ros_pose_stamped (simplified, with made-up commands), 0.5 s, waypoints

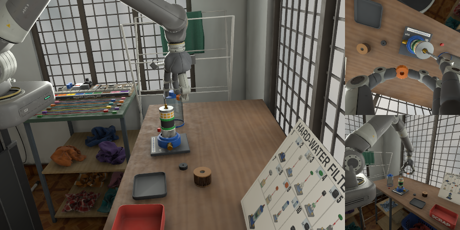R 643 195 1067, 1 1 -100, -45 89 0, 24, tips 0 -26 158, 30 95 176, 0 21 159, -30 94 176. Base. Camera 844 -839 1437, -21 90 -38, 98 19 -8
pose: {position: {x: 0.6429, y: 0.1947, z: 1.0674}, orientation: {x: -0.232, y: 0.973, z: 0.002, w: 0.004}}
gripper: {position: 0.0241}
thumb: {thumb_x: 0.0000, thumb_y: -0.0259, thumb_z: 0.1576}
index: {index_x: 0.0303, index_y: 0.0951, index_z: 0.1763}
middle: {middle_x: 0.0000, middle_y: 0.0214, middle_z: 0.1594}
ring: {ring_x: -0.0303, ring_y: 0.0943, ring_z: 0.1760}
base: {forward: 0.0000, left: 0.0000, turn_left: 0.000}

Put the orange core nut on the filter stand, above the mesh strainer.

pose: {position: {x: 0.5749, y: 0.2374, z: 1.1005}, orientation: {x: -0.445, y: 0.895, z: 0.003, w: 0.000}}
gripper: {position: 0.0101}
thumb: {thumb_x: 0.0000, thumb_y: -0.0193, thumb_z: 0.1553}
index: {index_x: 0.0303, index_y: 0.0949, index_z: 0.1764}
middle: {middle_x: 0.0000, middle_y: 0.0098, middle_z: 0.1542}
ring: {ring_x: -0.0303, ring_y: 0.0944, ring_z: 0.1759}
base: {forward: 0.0001, left: 0.0000, turn_left: 0.000}
